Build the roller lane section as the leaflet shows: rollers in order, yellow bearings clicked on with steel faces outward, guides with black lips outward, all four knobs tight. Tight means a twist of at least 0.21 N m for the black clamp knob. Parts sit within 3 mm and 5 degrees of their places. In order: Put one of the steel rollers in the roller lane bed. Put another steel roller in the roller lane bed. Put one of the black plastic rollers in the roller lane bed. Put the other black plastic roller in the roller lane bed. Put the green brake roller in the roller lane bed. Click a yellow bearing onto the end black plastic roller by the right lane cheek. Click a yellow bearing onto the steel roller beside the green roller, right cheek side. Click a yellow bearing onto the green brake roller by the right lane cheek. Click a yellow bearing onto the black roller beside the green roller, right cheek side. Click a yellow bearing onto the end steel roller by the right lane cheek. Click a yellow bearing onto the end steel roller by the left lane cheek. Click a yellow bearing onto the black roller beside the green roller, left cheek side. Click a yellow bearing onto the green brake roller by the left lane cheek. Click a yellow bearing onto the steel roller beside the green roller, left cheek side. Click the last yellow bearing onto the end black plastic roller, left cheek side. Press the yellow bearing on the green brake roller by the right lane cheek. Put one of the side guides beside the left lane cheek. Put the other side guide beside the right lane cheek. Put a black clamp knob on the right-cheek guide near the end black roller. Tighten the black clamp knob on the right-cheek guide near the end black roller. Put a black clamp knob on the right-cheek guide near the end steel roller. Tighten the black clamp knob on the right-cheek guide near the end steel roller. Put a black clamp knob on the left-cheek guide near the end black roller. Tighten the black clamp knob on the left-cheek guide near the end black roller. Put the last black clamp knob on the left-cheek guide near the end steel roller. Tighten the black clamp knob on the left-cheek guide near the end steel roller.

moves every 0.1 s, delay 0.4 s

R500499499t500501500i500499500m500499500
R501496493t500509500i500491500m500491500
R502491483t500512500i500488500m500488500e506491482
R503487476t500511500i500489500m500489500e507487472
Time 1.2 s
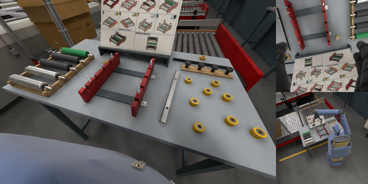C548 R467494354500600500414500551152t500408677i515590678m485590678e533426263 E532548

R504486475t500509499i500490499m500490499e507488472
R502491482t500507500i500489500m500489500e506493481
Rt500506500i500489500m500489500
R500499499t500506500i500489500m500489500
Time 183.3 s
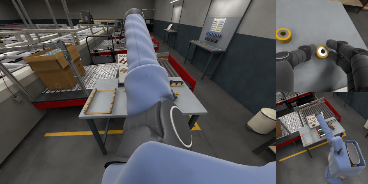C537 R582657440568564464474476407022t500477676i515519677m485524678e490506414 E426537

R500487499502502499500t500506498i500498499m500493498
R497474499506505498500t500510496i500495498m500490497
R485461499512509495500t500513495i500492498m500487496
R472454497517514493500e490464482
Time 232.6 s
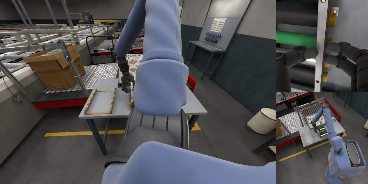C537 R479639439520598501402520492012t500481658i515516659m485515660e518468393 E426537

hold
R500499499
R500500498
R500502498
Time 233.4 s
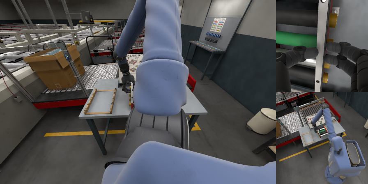C537 R479640439520598501402520492012t500481658i515516660m485516660e518469394 E426537

R501504499
R500504499e496507506
R500503498e496507506
R500501498e498506505
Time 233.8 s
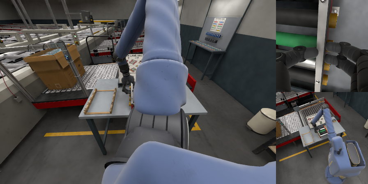C537 R479642439520598501402520492012t500481659i515516660m485516660e518470395 E426537

Re499506504
R501500499
hold
R501498499
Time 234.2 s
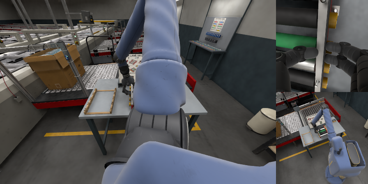C537 R479644439520598501402520492012t500481659i515516659m485516660e517472396 E426537

Rt500517486
hold
hold
hold
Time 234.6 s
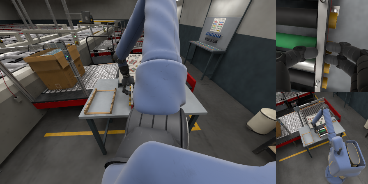C537 R479644439520598501402520492012t500481659i515516659m485516660e517472397 E426537

R500499499t500509494i500494498m500493497
R501500498t500500501i500499500m500499500
Rt500499500i500502500m500502500
Rt500497500i500503500m500503500
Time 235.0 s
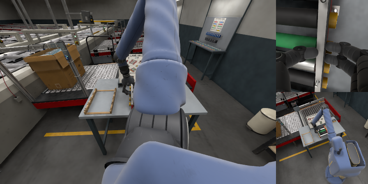C537 R479644439520598501402520492012t500481658i515516659m485516660e517472396 E426537

Rt500496500i500505500m500505500
Rt500492500i500508500m500509500
Rt500492500i500507500
Rt500496500
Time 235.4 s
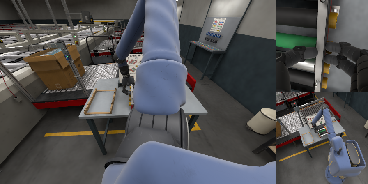C537 R479644439520598501402520492013t500480659i515516659m485516660e517472396 E426537

hold
hold
hold
hold
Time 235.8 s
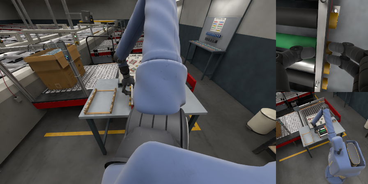C537 R479645439520598501402520492028t500473658i515523659m485524660e517472396 E426537

hold
Ri500501501
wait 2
R501487499501502500500
R503473501501505501500
R513459508501509501500
R525453515502513502500e521479479
R536456523502516502500
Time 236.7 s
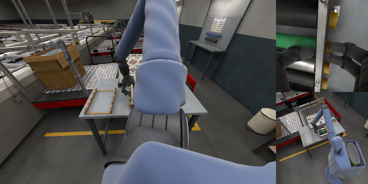C537 R479644439520598501402520492031t500472658i515526660m485526660e517472396 E426537

R543465530502517502500
R549479534502518502500
R552489536502518501500e523509502
R553496535502519501500e519514507
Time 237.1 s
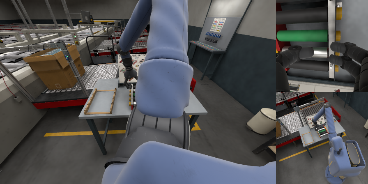C537 R486627444518598501402517508031t500472658i515526660m485526660e525463388 E426537

R553498535502520501500e520517509
R554498535502520501500e521520511
R554498535502520501500e519522513
R554498535502521501500e518524514
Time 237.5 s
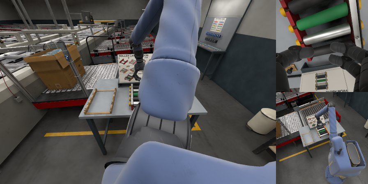C537 R507620459514599499407514534031t500472658i515526660m485526660e537462384 E426537

R553499536502521501500e516527516
R553499536502521501500e514530517
R552499535502520500500
R553500536502520500500
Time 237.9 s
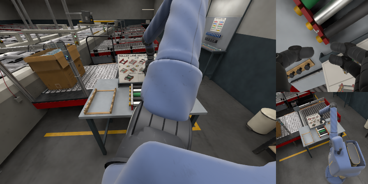C537 R529620475510599497422510561031t500472658i515526660m485526660e546468386 E426537

R553502536502520501500
R551510534501519501500
R549519533501519500500
R544532530501518500500
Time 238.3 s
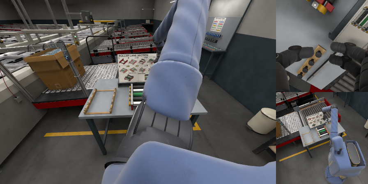C537 R552619492507600495444508583031t500472658i515526660m485526660e553478391 E426537

R539541527501517500500
R533545523500516500500
R528544519500514499500
R519536513501510499500
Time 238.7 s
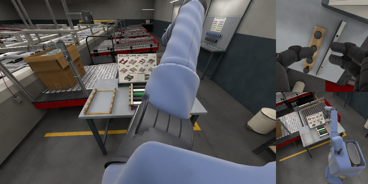C537 R574626507503600494471507595031t500472658i515526660m485526660e557495400 E426537

R510526507502506499500
R504512502
R501503499501500499500
hold
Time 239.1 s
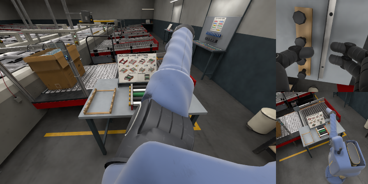C537 R588645517500600492493508599031t500472658i515526660m485526660e557522410 E426537

hold
hold
hold
R499498497
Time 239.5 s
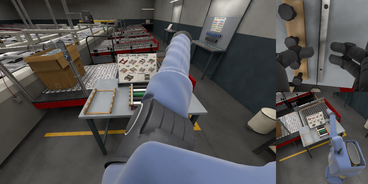C537 R590650518501600493496507600031t500472658i515526660m485526660e557531413 E426537

R499498497
hold
hold
R502505498
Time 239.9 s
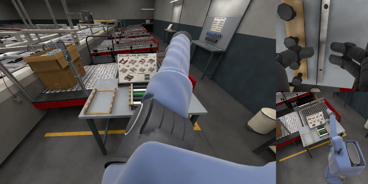C537 R590650518501600493496507600031t500472658i515526660m485526660e557531413 E426537

R504512498
R506520498
R507523498
R504520498
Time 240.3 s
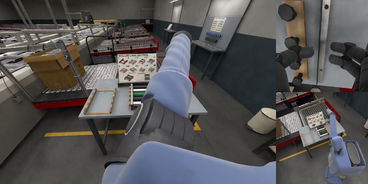C537 R590650518501600493496507600031t500472658i515526660m485526660e557530413 E426537

R501514497
R500506497
hold
Rt500505500i500495500m500495500
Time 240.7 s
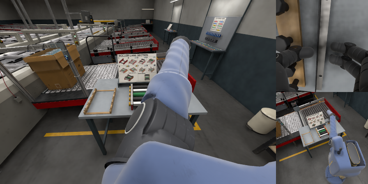C537 R592660518500600493496507600031t500472658i515526660m485526660e558537414 E426537

hold
hold
Rt500504500i500496501m500496501
Ri500496500m500496500
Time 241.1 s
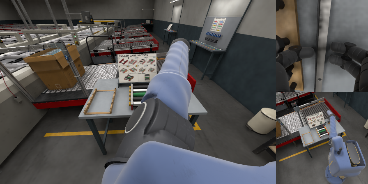C537 R593662519501600493496507600030t500473658i515526660m485526660e558540414 E426537

Ri500496501m500496501
Rt500499500i500496501m500496501
Rt500499500i500501501m500501501
R499502497500500501500t500507497i500496498m500496498
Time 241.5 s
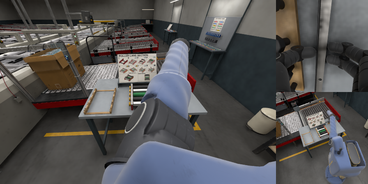C537 R593662519501600493496507600021t500477659i515520660m485520660e558540414 E426537

Rt500514492i500492495m500491495
Rt500519489i500487493m500487493
Rt500516491
Rt500516492i500486494m500486494
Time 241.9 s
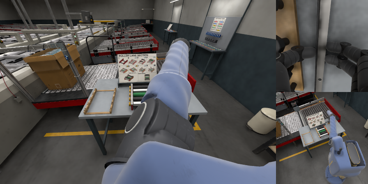C537 R593662519501600493496507600018t500477659i515517660m485517660e558540414 E426537

hold
hold
R500488497
R500475495500498500500e497491500
R500459488501492501500e505470493
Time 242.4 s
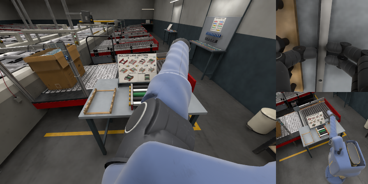C537 R593662519500600493496507600013t500481657i515517658m485517658e558540414 E426537

R499449479501487503500e509455487
R498446473501484504500e511452483
R498450471500482504500e509457481
R497456470501481504500e509459480
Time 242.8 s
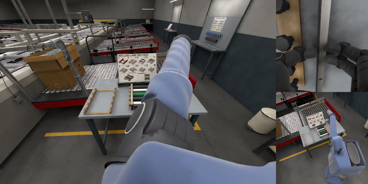C537 R592656517500600493493507600013t500480658i515516659m485516659e559535412 E426537

R496462468501481503500
R495470462501481503500
R492479458501481504500
R485488458501481504500
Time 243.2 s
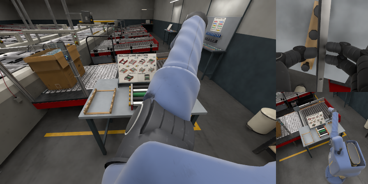C537 R591638508498600495472504596013t500480658i515516659m485516659e565509403 E426537

R477495461501482503500
R470499465501482503500
R466499469501481503500e496484490
R464498470501481503500e493485492
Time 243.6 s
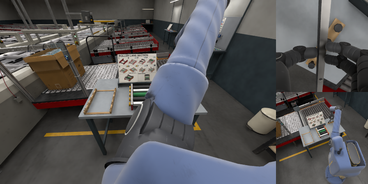C537 R588625491495600497443500582013t500480658i515516659m485516659e571489389 E426537

R463497471502481503500e494486493
R462497472502481503500e495488493
R462498472502481503500e494489494
R461498472502482503500e493491495
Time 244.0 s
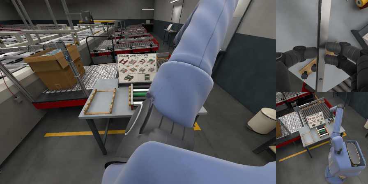C537 R577625478493600498425496566013t500480658i515516659m485516659e573477379 E426537

R459498472502482503500e493490495
R458499472503482503500e493491496
R458502471503481502500
R458510471503482502500
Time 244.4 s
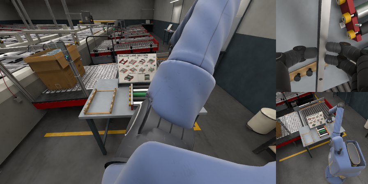C537 R559625465490599499408491538013t500480658i515516659m485516659e570469374 E426537

R461517473503483502500
R472522480502487502500
R484522487501491502500
R493513494
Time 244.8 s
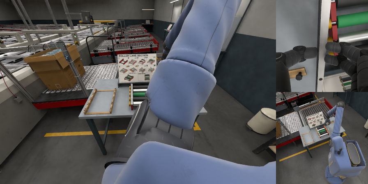C537 R543626454488599500402488514013t500480658i515516659m485516659e567462370 E426537

R498503497500498501500
hold
hold
hold
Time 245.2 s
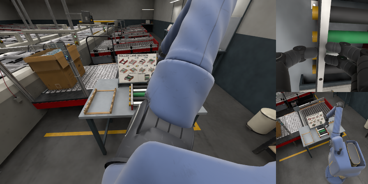C537 R531636445485599501401485493013t500481658i515516659m485516659e565464373 E426537

hold
R500499500
R500498500
hold
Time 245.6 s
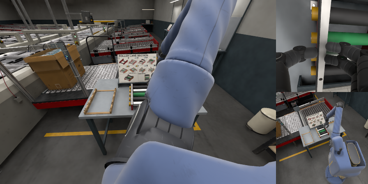C537 R531636445485599501401485492013t500481658i515516659m485516659e566465373 E426537

hold
R500498499
hold
R500499498500501500500
R499501497499501499500
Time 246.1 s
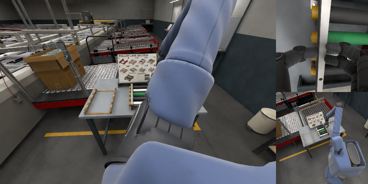C537 R531636445485599501401485492013t500481658i515516659m485516659e566465373 E426537

R498502497499501499500
R499503498
R500503498
R500503499
R500501500
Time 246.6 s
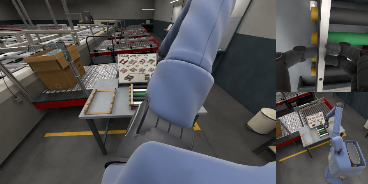C537 R530637445485599500401485493013t500481658i515516659m485516659e565465374 E426537

R499501500
R498501499
R498501498
R499501497
